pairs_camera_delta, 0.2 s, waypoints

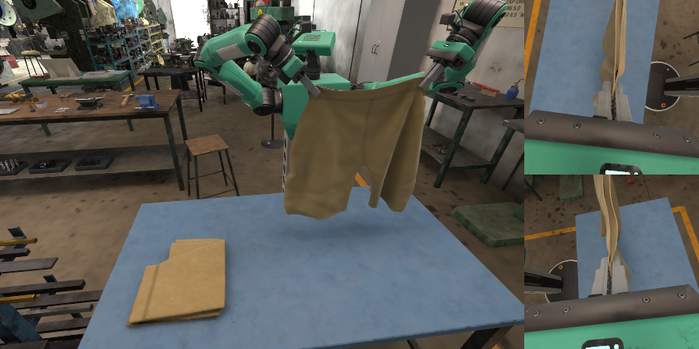R 151 -240 744, 72 54 44, 11 53 -84, 4. L 477 -268 768, -51 76 41, -11 -53 84, 4. Base. Camera 1564, -1 -84 -54

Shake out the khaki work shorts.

R: position x=+0 y=+0 z=+0 grip=+2 | L: position x=+0 y=+0 z=+0 rotation rx=+0.0 ry=+0.0 rz=+0.1 grip=+1 | base forward=+0 left=+0 turn_left=+0.0
